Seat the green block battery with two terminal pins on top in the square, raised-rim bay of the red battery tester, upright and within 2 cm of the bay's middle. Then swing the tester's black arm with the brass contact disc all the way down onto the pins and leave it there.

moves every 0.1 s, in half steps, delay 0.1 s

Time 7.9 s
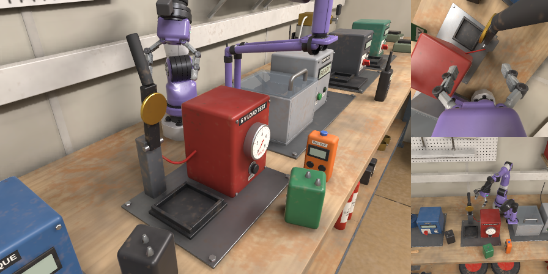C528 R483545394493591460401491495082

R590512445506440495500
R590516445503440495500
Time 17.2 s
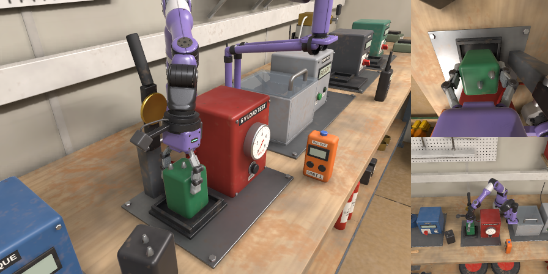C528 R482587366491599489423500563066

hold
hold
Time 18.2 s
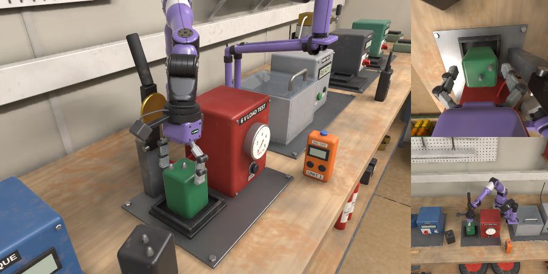C528 R483581366491599489424501565082

R523400493493544483500
R511398498491556481500
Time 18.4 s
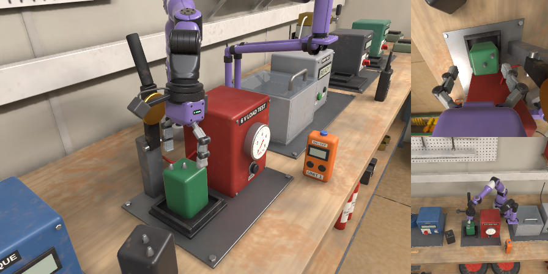C528 R486571365493599488432504573082

R495398507494564481500
R485406513497564481500
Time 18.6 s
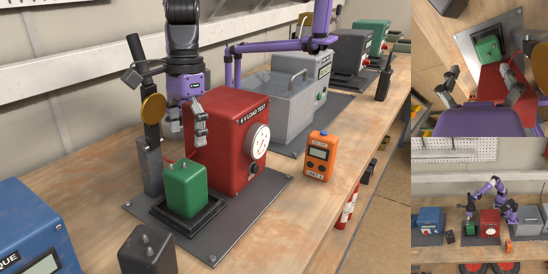C528 R487557365498599485455513588062

R481432514499550487500
R481460512502534493500
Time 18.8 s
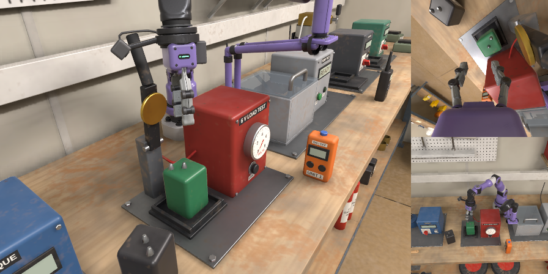C528 R486549367501599484472516595050

R487474512503526495500
R488476513503522495500
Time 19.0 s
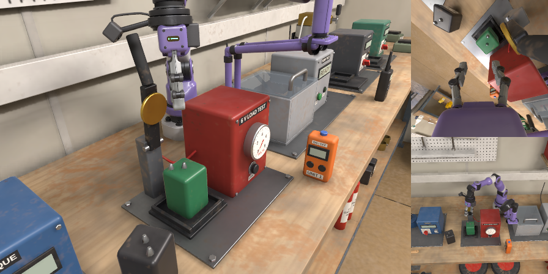C528 R483543368501599484488516598050

R487476512503522495500
R487476512502522496500
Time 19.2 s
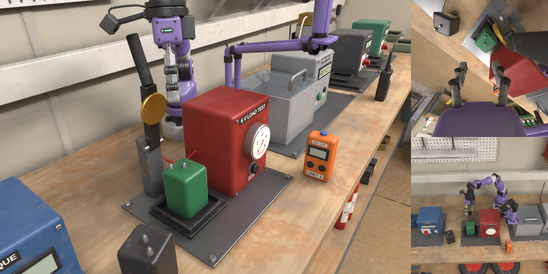C528 R482541369502599485495515599050

R479472519502530490500
R471464528504542483500
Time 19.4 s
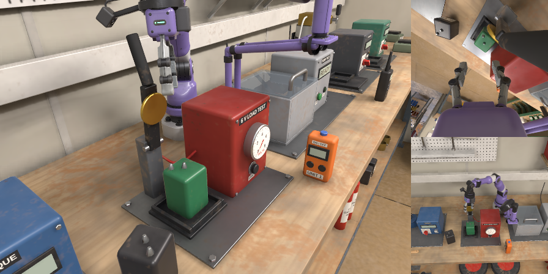C528 R480538371503599486506514599050

R465464533504548478500
R464472535503548476500
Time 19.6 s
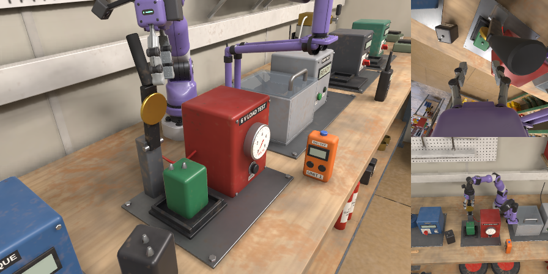C528 R478534374507599486520513597050

R464482532501544477500
R464488529503542479500
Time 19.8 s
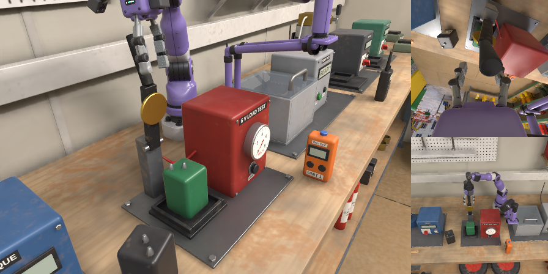C528 R474531377513598485538509592050

R470494524503534482500
R476498518501526486466
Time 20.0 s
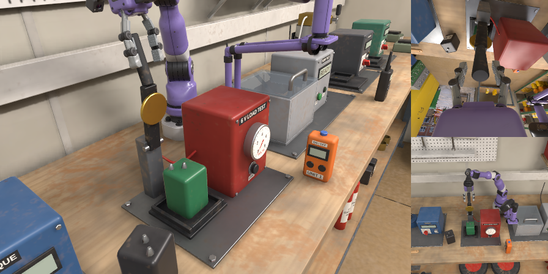C528 R470529381519597482553505585050

R484500512501516492500
hold
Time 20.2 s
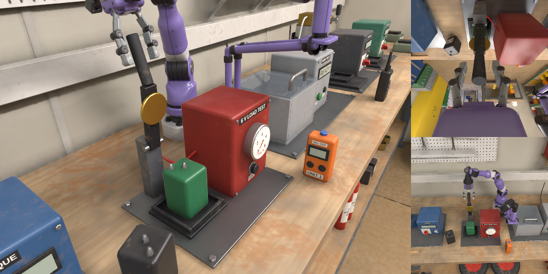C528 R467529383524595480563501578050

hold
R500502500
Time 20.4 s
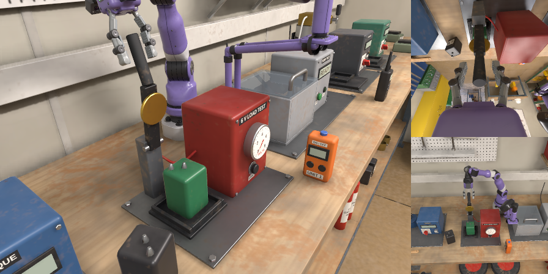C528 R467529383524595480564500577050

hold
hold
